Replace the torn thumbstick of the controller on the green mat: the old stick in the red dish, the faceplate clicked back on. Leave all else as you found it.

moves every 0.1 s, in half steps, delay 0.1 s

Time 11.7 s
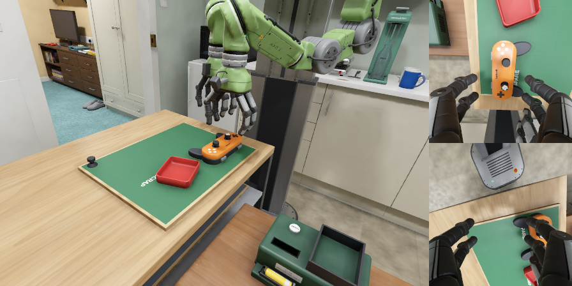C528 R502563429500600499566500425090t518447647i518553647m482553647r482447647e512526501 L510563397500600500417500555084t518550647i518450647m482450647r482550647e574521435

hold
L498498501
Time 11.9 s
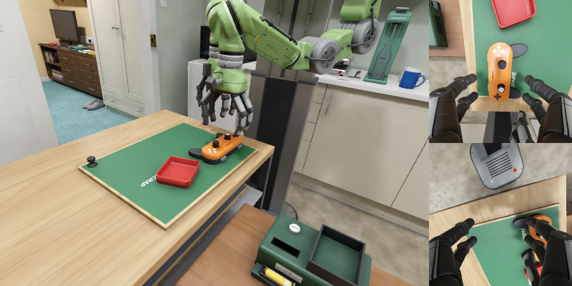C528 R502563429500600500566500425090t518447647i518553647m482553647r482447647e512525502 L508563397500600500417500555084t518550647i518450647m482450647r482550647e573520435

L501500502500502500500
hold
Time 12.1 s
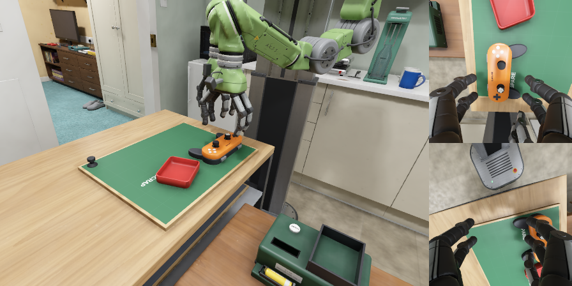C528 R502563429500600500566500425090t518447647i518553647m482553647r482447647e512525502 L508563397500600500417500556084t518550647i518450647m482450647r482550647e573520434

L503498501
hold
hold
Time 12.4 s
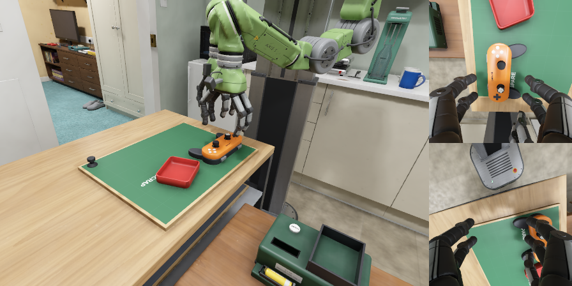C528 R502563429500600500566500425090t518447647i518553647m482553647r482447647e512525502 L509563397500600500417500556084t518550647i518450647m482450647r482550647e573520434

hold
R502498503 L504498502
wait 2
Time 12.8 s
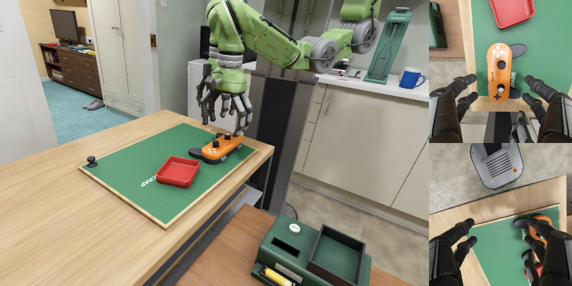C528 R502563429500600500566500425090t518447647i518553647m482553647r482447647e512525502 L509563397500600500417500556084t518550647i518450647m482450647r482550647e573520435

hold
R503516498 L503516498t500494500i500504500m500504500r500496500
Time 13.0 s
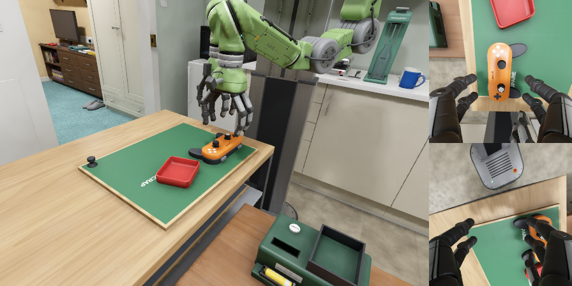C528 R502563429500600500566500425090t518447647i518553647m482553647r482447647e512525502 L509563397500600500417500556084t518550647i518450647m482450647r482550647e573520435

R504534495 L504534495
R504546495500502500500 L502546496i500504500m500504500r500496500
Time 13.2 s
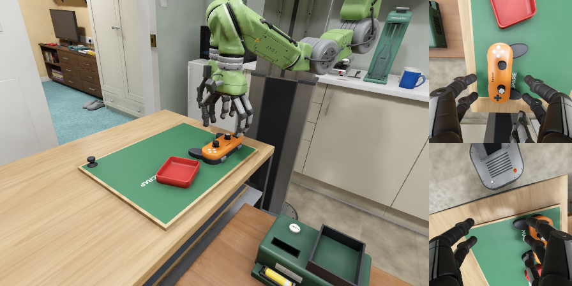C528 R503567429500600500566500425090t518447647i518553647m482553647r482447647e512528501 L509567396500600500417500556077t518546647i518452647m482452647r482548647e573522435

R505548497 L502546496i500504500m500504500r500496500
R504542500 L502542499i500504500m500504500r500496500
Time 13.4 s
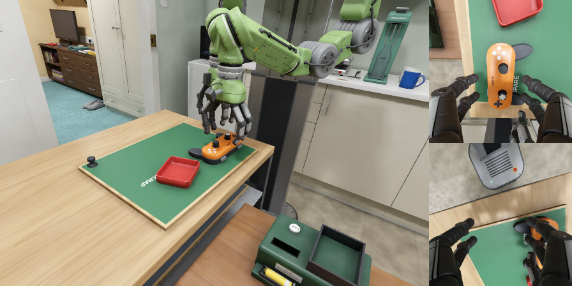C528 R503572428500600500565500424090t518447647i518553647m482553647r482447647e512531501 L509572395500600500417500556074t518544647i518454647m482454647r482546647e574525435

R503532501 L503532501i500504500m500504500r500496500
R501522502 L502522503t500496500i500505500m500505500r500495500
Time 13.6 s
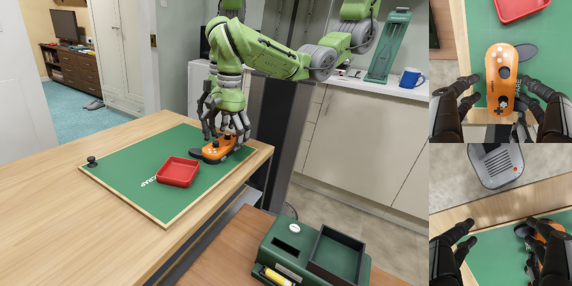C528 R503576428500600500565500424090t518447647i518553647m482553647r482447647e512533502 L509576395500600500417500556072t518544647i518457647m482457647r482543647e574527435

R501514502 L502514503t500495500i500505500m500505500r500495500
R502512503 L501508502t500495500i500505500m500505500r500495500
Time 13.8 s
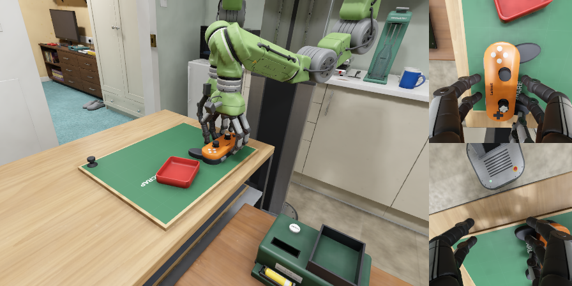C528 R503577428500600500565500424090t518447647i518553647m482553647r482447647e512534502 L509578396500600500417500556066t518541647i518460647m482460647r482540647e574527435

R502514503 Lt500495500i500505500m500505500r500495500
R500516504 Lt500495500i500505500m500505500r500495500
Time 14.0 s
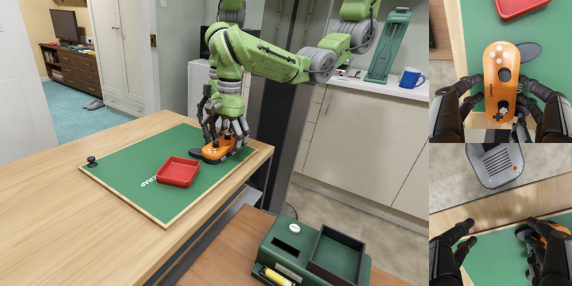C528 R503578428500600498565499424090t518447647i518553647m482553646r482447647e512534503 L509578396500600500417500556060t518538647i518462647m482462647r482538647e574527435

R500518504 Lt500495500i500505500m500505500r500495500
R500520504 Lt500495500i500505500m500505500r500495500
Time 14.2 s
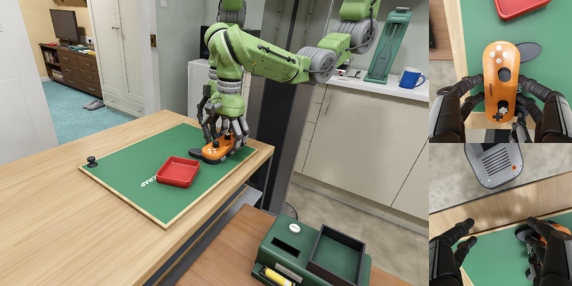C528 R503578428501600497565497424090t518447647i518553647m482553645r482447647e512535503 L509578396500600500417500556055t518535647i518465647m482465647r482535647e574527435

R500520504m500500502 Lt500499500i500501500m500501500r500499500
Lt500489497i500517496m500517496r500484496
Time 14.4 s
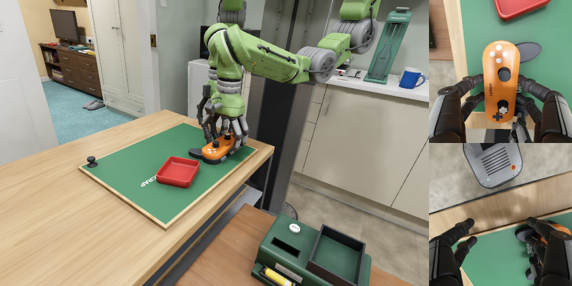C528 R503578428501600496565496424090t518447647i518553647m482553645r482447647e512535504 L509578396500600500417500556054t518535647i518465647m482465647r482535647e574528435

Rm500500503 Lt500478493i500533489m500533489r500468489
Lt500469489i500544481m500544481r500456481
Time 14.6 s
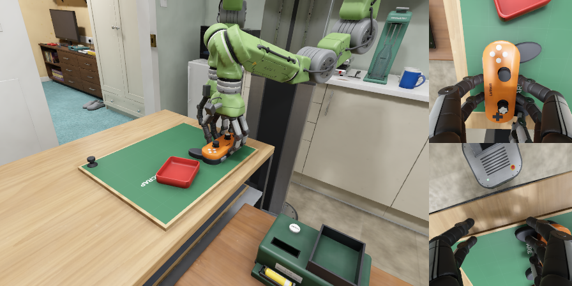C528 R503578428501600496565496424090t518447647i518553647m482553645r482447647e512535504 L509578396500600500417500556051t518533646i518467646m482467646r482533646e574528435

Rm500500503 Lm500542482r500457482
Lr500458483
Li500542483
L501498497
